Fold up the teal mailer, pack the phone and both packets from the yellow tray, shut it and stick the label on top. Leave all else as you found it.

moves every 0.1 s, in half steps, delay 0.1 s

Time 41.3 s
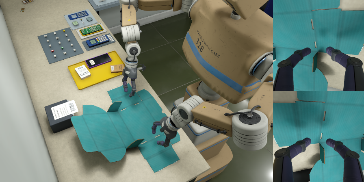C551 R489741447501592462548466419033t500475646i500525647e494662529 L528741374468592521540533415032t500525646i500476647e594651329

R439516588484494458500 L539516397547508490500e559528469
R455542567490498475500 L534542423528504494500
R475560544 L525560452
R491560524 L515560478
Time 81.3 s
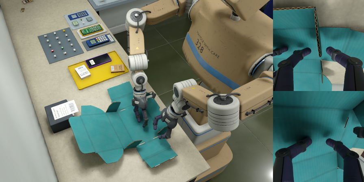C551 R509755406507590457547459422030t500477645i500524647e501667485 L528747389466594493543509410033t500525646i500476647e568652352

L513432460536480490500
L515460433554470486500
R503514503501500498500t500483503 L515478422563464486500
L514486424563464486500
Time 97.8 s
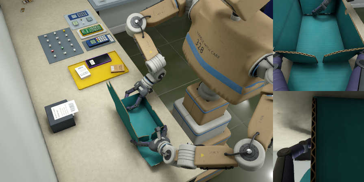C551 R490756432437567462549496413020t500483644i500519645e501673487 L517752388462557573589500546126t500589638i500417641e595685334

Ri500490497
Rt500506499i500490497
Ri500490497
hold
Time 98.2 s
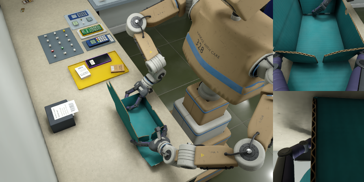C551 R490756433437568462548496413017t500483645i500517645e501673487 L517752388463557573589500545126t500589638i500417641e594685334

hold
R500510504495502509500
R499512504496502511500
R499514504496502511500
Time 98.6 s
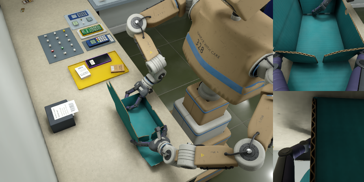C551 R490757433436567463548497412015t500484645i500516645e501674487 L517752388463557573589500545126t500589638i500417641e594685334

R499516504t500506498i500491497
R501516503493500512500t500507498i500491497
R501516503
R501518503491498514500
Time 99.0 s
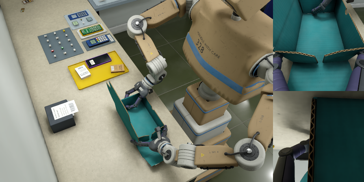C551 R490757433435567464547498412008t500485645i500509643e502676487 L517752388463557573589500545126t500590638i500417641e594685334

R501520503491498514500i500497499
R502520505
hold
R502520505491498514500
hold
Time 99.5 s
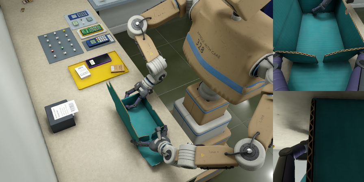C551 R490757433434566464547498412007t500485645i500508643e502676487 L517752388462557573589500546126t500590638i500417642e594685334

hold
R504524501489496517500
R504526500486494520500
R506528500
hold
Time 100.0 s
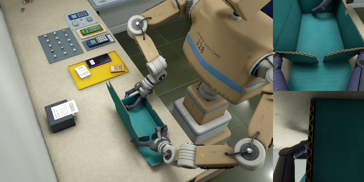C551 R490757432434565462548497412007t500484645i500508643e502675487 L517752388462557573589500546126t500590638i500417642e594685334

hold
R506514502494498504500
R506500500501498492500
R503494497499498497500e498482493
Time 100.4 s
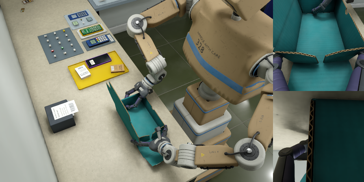C551 R490757432437568463548497412007t500483645i500507643e501674487 L517752388463557573589500546126t500590638i500417642e594685334

R505492498
Lt500498501
hold
Lt500499501
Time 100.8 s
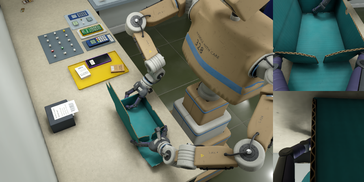C551 R490757432439570463548496413007t500484645i500507643e501671486 L517752388463557573589500545126t500591637i500417642e595685334

Rt500509497i500497499
hold
hold
hold
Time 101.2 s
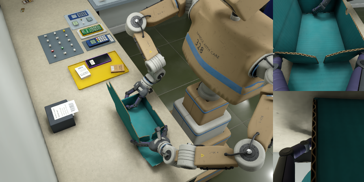C551 R490757432438569463549496413006t500484645i500507643e501671486 L517752388463557573589500545126t500592637i500417642e595685334

R504496500498500499500 Lt500492504i500504503
Lt500490505i500508505
Lt500488506i500508505
Lt500488506i500509506
Lt500490505i500510506
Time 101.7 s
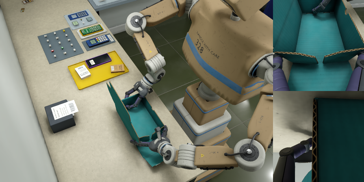C551 R490757432439570463548496413006t500484645i500507643e501671486 L517752388463557573589500545126t500586639i500416642e595685334

Lt500493504i500511506
hold
hold
hold
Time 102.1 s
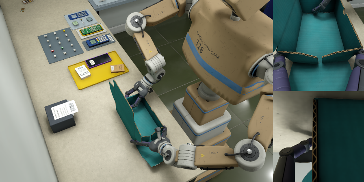C551 R490757432439570463548496413006t500484646i500507643e501671487 L517752388463557573589500545126t500584641i500418644e595685333

R501500496496498505500
R498504495494496511500
R499506497494496511500
R499508497494498511500
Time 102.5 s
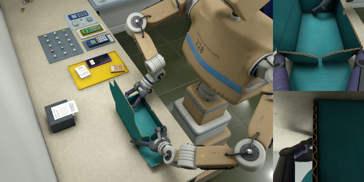C551 R490757432437567461550496413006t500484646i500506643e501672487 L517752388462557573589500546126t500584641i500418644e595685333

R501512498494500511500i500498500
R503514499494500511500
R503516499492498510500
R503516499491498512500i500498499
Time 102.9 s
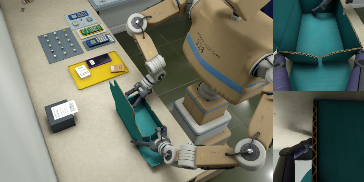C551 R490757432436566461550496413006t500484646i500506643e501673487 L517752388462557573589500546126t500584641i500418644e595685334

hold
hold
hold
R503520499489498517500
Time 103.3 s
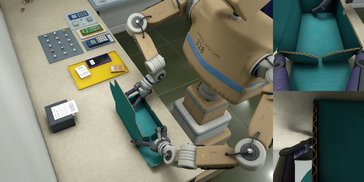C551 R490757432436566460550496413006t500484646i500506643e501673487 L517752388462557573589500546126t500584641i500418644e595685334

R503524499488498519500
R504526501489498517500
hold
hold
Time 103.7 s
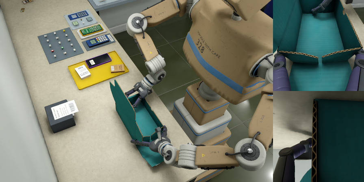C551 R490757432436565460550496414006t500483646i500506643e501673487 L517752388462557573589500546126t500584641i500418644e595685334

R504514501495500507500t500507498 Lt500496502i500506503
R506502500501502498500t500502500i500499500 Lt500499501i500502501
R504494500498500499500t500498500i500501500 Lt500501499i500499499
R504492500498500499500t500497500i500503500 Lt500503498i500497498
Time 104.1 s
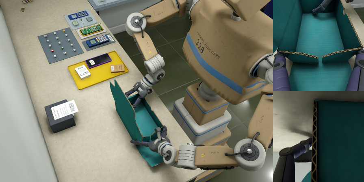C551 R490757432439570463549497413008t500482646i500506643e500673488 L516752388462557573589500546126t500585640i500418644e595685334

R504490500499500497500t500496499i500505500 Lt500504497i500495497
R504484501502500494500t500493499i500513502 L504496501t500513489i500485488
R500468504513502482500t500492500i500513503e493456502 L511494487t500509492i500486488
R501452509523504468500t500497501i500511503 L518492470t500503497i500493493
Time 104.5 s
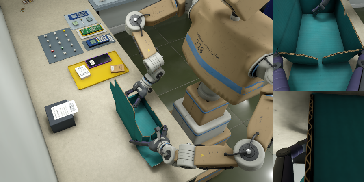C551 R490756432442574464549496413023t500475646i500515644e500668488 L517752388463557573589500545126t500594633i500408637e595685333

R505436508526504459500t500501501i500507502 L521490461t500498502i500500499
R507432509525502456500 L522490464i500503502
R509426510519498456500 L522490465
R510428508511496459500 L519490467
